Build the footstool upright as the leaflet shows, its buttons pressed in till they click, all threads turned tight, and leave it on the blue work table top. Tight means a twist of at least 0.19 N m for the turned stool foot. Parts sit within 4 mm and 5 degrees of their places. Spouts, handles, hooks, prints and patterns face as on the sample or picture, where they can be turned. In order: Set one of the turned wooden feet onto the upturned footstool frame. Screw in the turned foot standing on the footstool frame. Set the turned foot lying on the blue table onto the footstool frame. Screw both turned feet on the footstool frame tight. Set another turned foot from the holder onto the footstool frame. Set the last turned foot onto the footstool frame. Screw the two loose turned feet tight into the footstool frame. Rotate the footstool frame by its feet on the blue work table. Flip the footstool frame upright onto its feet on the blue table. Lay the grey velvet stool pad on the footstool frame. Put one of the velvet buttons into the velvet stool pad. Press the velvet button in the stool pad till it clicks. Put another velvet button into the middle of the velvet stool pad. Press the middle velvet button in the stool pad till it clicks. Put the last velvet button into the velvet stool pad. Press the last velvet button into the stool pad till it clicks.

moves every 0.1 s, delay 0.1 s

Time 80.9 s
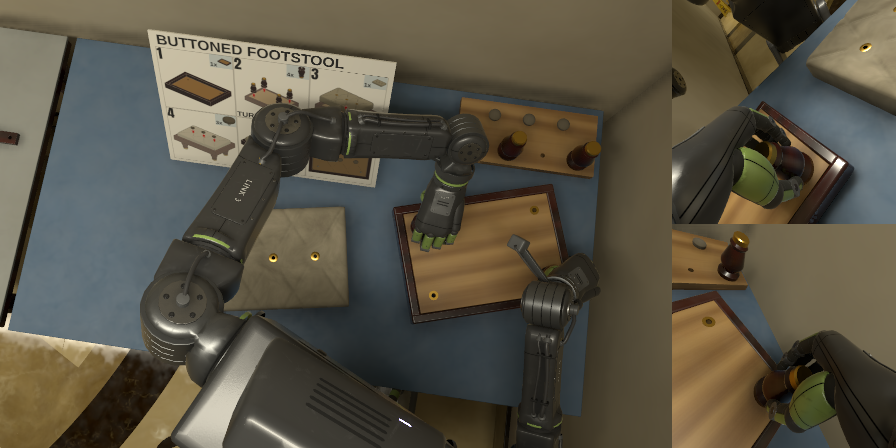C580 R600793278499600501593500538036t515523624i521574626m504574625r487568622l472570609e576773196 L540793302501600499536500593038t516479624i521426625m504426625r488432622l472430609e480732322

R500497499499521499500t500501500i500501500m500501500 L499499499500522500500t500500499i500499500m500499500
Rt500498500i500504500m500504500r500503500l500503500 L499499499t500502500i500497500m500497500r500497500l500497500
R500498499500499500500t500497499i500506500m500506500r500505500l500505500 L499499499501499500500t499504500i500495500m500495500r500495500l500495500
R499499499500484500500t500492499i500507500m500506500r500512500l500511500 L499499499501484500500t499507500i500493500m500493500r500488500l500488500e491500505
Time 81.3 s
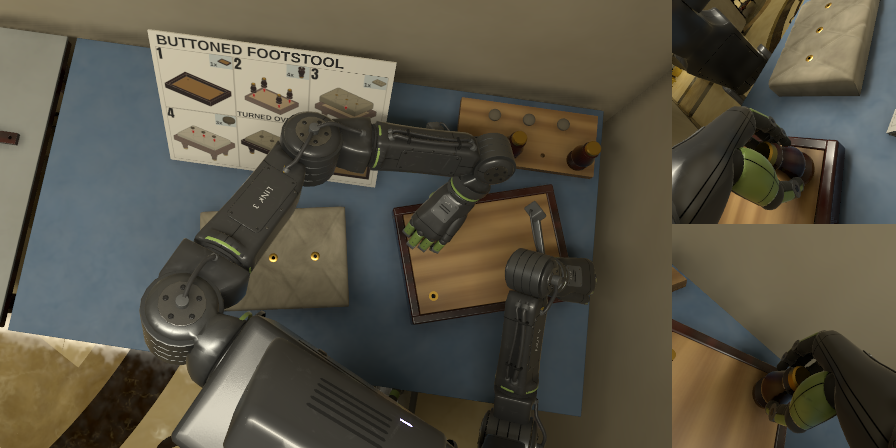C580 R600792277501600501600499499039t515521624i521574625m504575625r487569622l472571610e569775206 L540793302500600499569500572041t516481624i521425626m504425625r488432622l472429609e488730318

R499500499499462500500t500493500i500504500 L499500499500463500500t499507500i500496500m500496500r500489500
R498500499499448500500l500507500e532488453 L499500500500449500500t500504500
R498500499499445500500 L498499500500444500500t500501500
R498500499499444501500 L498499500500443500500e448509513
